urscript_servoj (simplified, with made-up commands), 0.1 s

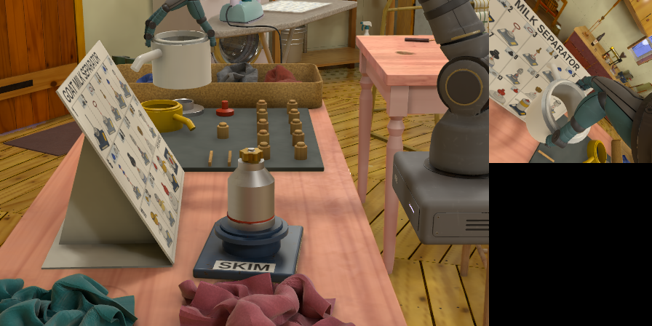R joints 30 19 32 77 -11 51 2, 579 -29 1097, -2 0 -100, 100 -2 -2, 81, tips 13 -15 100, 18 99 97, 3 99 100. Torso joints 511. Base. Camera 462 1432 1343, 0 -95 -31, -100 0 0
servoj([0.5233, 0.3249, 0.5558, 1.3449, -0.1949, 0.8970, 0.0426])
rq_move(0)
set_thumb([0.013, -0.015, 0.100])
set_index([0.018, 0.099, 0.097])
set_middle([0.003, 0.099, 0.100])
set_torso([0.511])
set_base([0.000, 0.000, 0.0000])

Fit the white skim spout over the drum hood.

servoj([0.4872, 0.2204, 0.6199, 1.4855, -0.1336, 0.8549, 0.0229])
set_thumb([0.013, 0.013, 0.105])
set_index([0.016, 0.084, 0.102])
set_middle([0.004, 0.083, 0.103])
set_base([0.000, 0.000, 0.0001])
